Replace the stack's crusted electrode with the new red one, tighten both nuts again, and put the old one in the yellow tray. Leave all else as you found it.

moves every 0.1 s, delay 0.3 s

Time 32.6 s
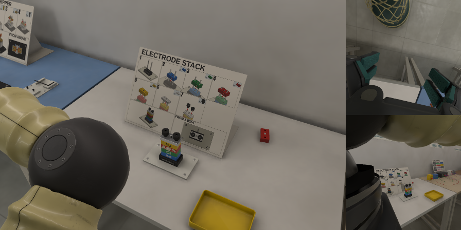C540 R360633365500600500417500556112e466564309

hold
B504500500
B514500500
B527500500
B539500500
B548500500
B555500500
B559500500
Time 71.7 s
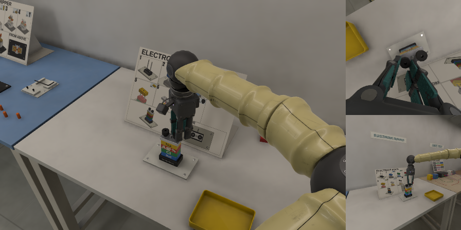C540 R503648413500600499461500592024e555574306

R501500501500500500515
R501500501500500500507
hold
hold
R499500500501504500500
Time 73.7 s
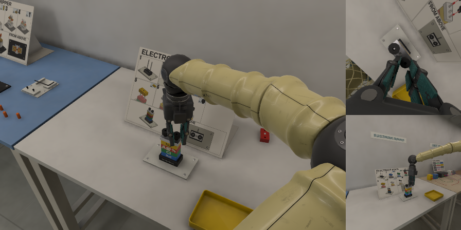C540 R500648408500600500600500509023e548557303

R506500502500460500500
R506500503500451500500
R506500504500449500500
R505500506500449500500
R504500506500449500500
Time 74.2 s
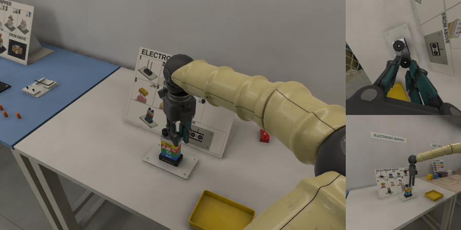C540 R501648408500600500592500540023e550560302

R502500507500449500500
R501500507500449499500
R500500508500449499500
R499500507500453500514
R499500504500471500508
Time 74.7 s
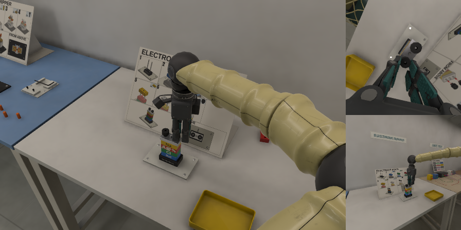C540 R503648411499600500510500599023e554570304

R499501502501490500500
R499500501
R500499499500504500500
R501500497500521500500
R501500495500540500500
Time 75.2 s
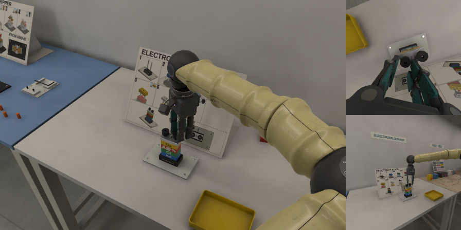C540 R503648413499600500457500590031e555575306

R499499493500549500500
R498499493500551500500e497487495
R498499493500551500500e497487495
R497500494500551500500e495485496
R495499494500551500500e493483497
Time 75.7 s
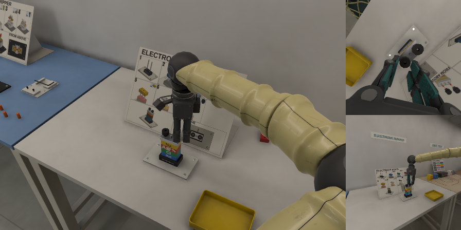C540 R503648411499600500505500600031e554571304

R494499495500551500500e492483498
R494499497500551500500
R495500498500548500469
R496499498500530500500
hold
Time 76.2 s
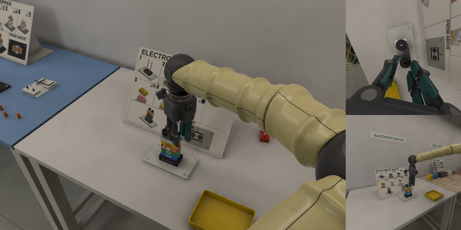C540 R501648408500600500590500544031e551562302

R500499500500501500500
R501499500500496500500
R503499501500478500500
R506499502500459500500
R506499503500451500500
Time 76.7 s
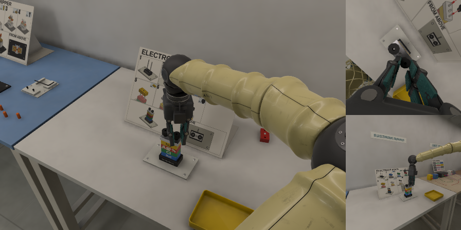C540 R500648408500600500600500510022e548557303

R506499504500449500500
R505499505500449500500
R504499506500449500500
R503499507500449500500
R501500507500449500500
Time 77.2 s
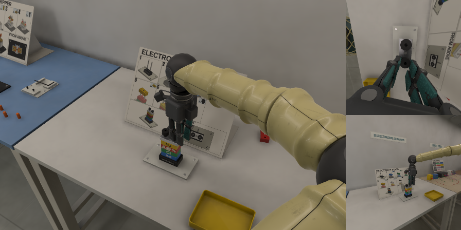C540 R502648409499600500563501578022e552565303

R500500507501450500500
R499500507501453500500
R500500505500470500500
hold
hold
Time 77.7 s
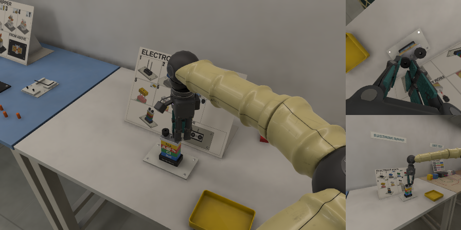C540 R503648412500600500474500596022e555573305

hold
R501500501500500500514
R501500501500500500508
hold
hold
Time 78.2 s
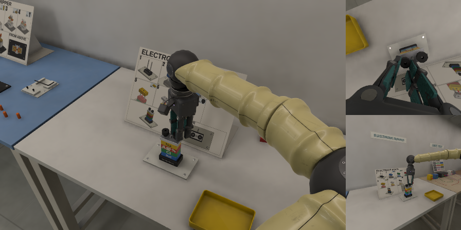C540 R503648413500600499457500590022e555575306

R499500498500512500500
R500500496500532500500
R501499494500546499500
R500498493500551499500
R498499493500551500500e498488494
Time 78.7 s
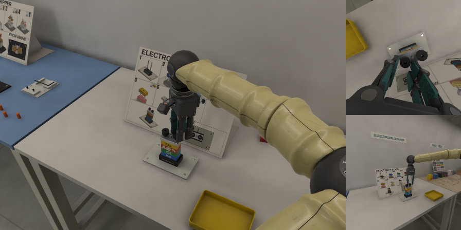C540 R503648413499600499469500595030e555575306

R497500493500551500500
R497500494500551500500
R495499495501551500500
R493499496500551500500
R494499496500551500500
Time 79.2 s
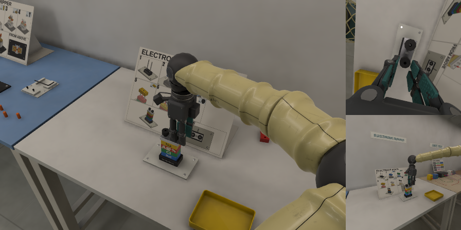C540 R503648409500600500559500580030e553567303

R496499498500539500470
R497499499500519500500
hold
hold
R502500501500488500500
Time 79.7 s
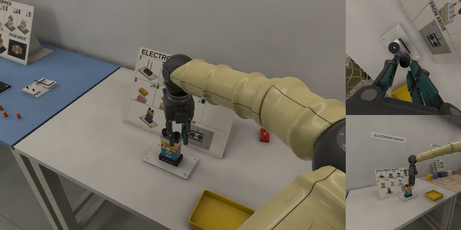C540 R500648407500600500599500511025e549558302

R505500502500468500500
R506500503500453500500
R506500505500449500500
R505500506500448500500
R504500507500448500500
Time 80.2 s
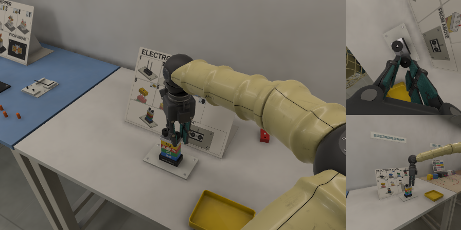C540 R501648408500600500592500539024e550560302

R503500507500449500500
R501500508500449501500
R500500508500448501500
R499500508500448500500
R498500506500460500514
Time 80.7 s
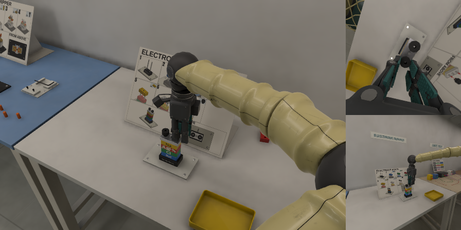C540 R503648411500600500521500598024e554569304

R499500503500481500507
hold
hold
R500500499500509500500
R501500497500525500500
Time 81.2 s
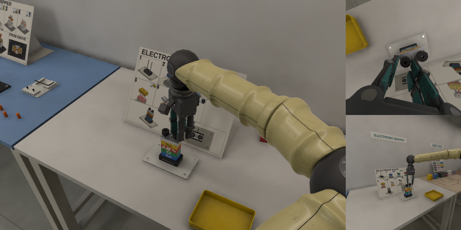C540 R503648413500600499457500590031e555575306

R501500495501537500500
R500499494500540500500e500492494
R499499495500531500469
R499500498500515500500
hold
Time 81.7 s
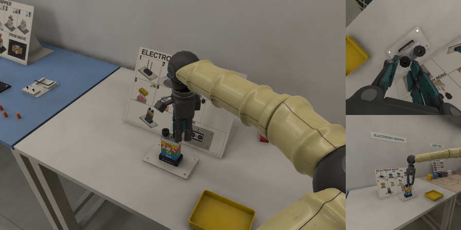C540 R504648412500600500488500599031e554572305

hold
R500499502500491500500
R500498504500475500500
R499497506500463500500
R499498506500460500500
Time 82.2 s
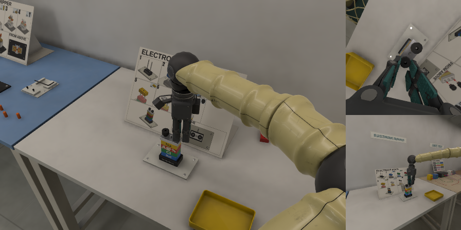C540 R503648411500600500515500599023e554571304

R499499504500469500500
R499499502500485500500
hold
hold
hold
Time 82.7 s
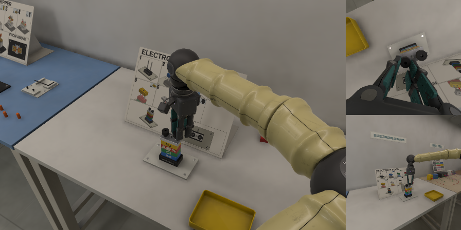C540 R503647413500600499458500591023e555575306

R500494500
R500487500
R500484500
R499486500
R499492500
hold
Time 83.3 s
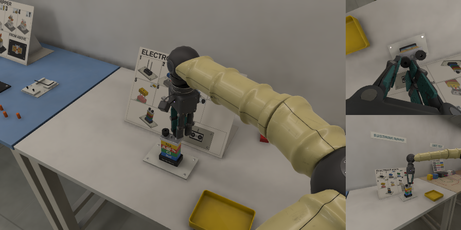C540 R503645413500600500457500590023e555574306

R500500500
hold
R500499499
R498498494500503500500
R497497486500508500500
R496500475500517500500
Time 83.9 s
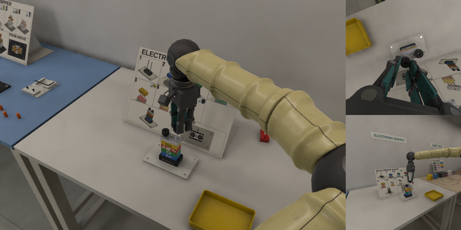C540 R503641413500600500457500590023e554572305

R495504466500525500500
R494512460500534500500
R493519458500542500500
R493523460499545501500e510498476
R494525464499546501500
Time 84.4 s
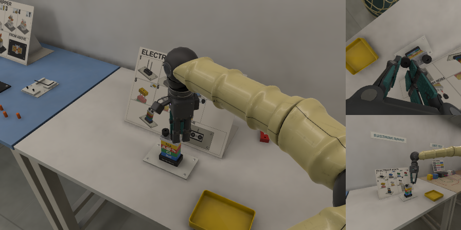C540 R501642401500600500486500599022e557569298

R495530466500546500500
R494533467500546500500
R495536470500544500500
R496539475500540501500
R497538481500532501500e505510498
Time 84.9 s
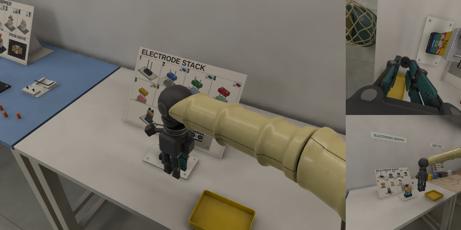C540 R498654383500600500559500581022e561566285

R498531490500520500500e504512504
R499522496500509500500
R499513499500503500500
R499507500500501500500
hold
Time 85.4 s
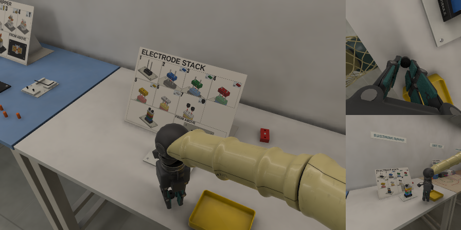C540 R496675371500600500596500528022e563570283

hold
R500501501500500500515
R500501501500500500513
hold
hold
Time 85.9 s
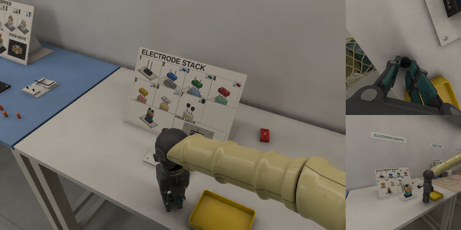C540 R496677370500600500596500527022e564571284

hold
hold
R500493500
R500485501500502500500
R498474506500511500500
R497467513500522500500
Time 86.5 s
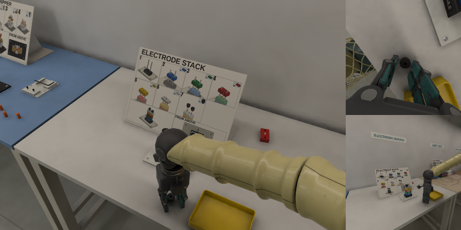C540 R496678371500600500596500527035e564571284

R497465522499536500500
R496466528499546500500
R496468531500550500500
R496471530500551500500e478475516
R496474529500551500500e477476517
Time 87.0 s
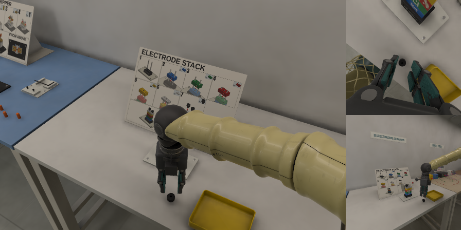C540 R495662378500600500599500485035e560563285

R496476530500551499500e474475518
R496477532500551499500
R495478533501551500500
R495478536501550500500
R495481537500548500500
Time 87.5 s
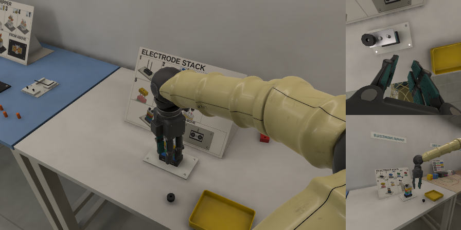C540 R493647394500600500544500410035e547548294

R495489536500541499500
R496500530500531499500
R498508518501519500500
R500512507501510500500
R500508501
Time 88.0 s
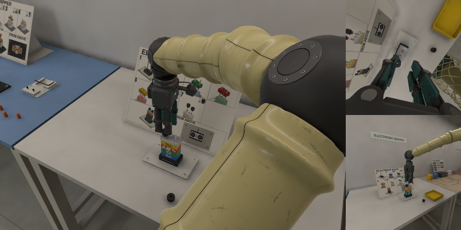C540 R491639413500600499461499408035e530537307

hold
hold
hold
R500504500500500500496
R499508500
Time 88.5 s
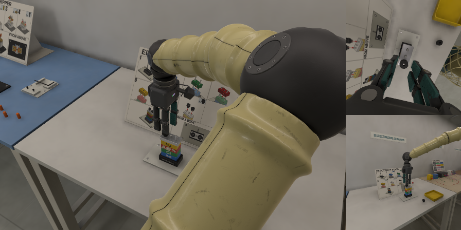C540 R491642417500600500449500414035e526538312

R499512500
R499513500
R499511500
R500507500
hold
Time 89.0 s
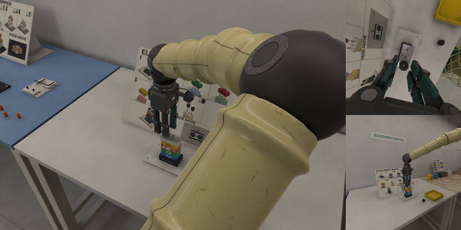C540 R491646417500600500449500414032e526539313

hold
R499500500500500500469
hold
hold
hold
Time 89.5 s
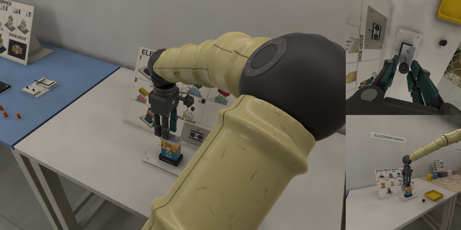C540 R491649417500600500449500414031e526540314

hold
hold
R500499501500490500500
R500499501500478500500
R500499501500463500500
R500499501500452500500
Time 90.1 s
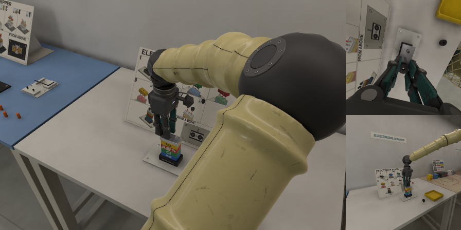C540 R491649417500600500450500413020e526540314

R500499501500447500500
R500499501500446501500
R500499501500445501500
R499499501500445501500
R499499502500445501500
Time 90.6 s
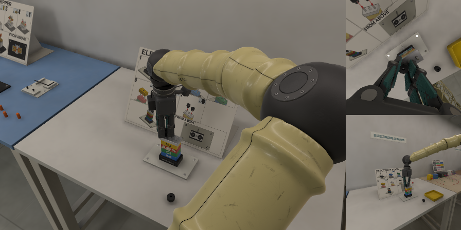C540 R491649416501600500527499404020e534548314

R499499502500446501500
R499499502500446501500
R499499502501445501500
R499499502501445501500
R499499502500446501500
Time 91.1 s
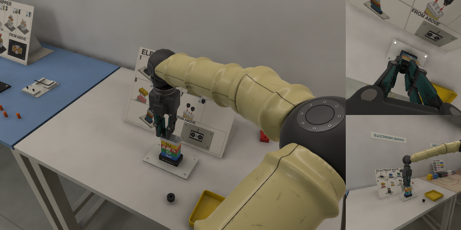C540 R491649416500600499596499471020e542559313

R499499502500447501500
R499499502500447501500
R499499502500448501500
R499499501500448501500
R499499501500448501500
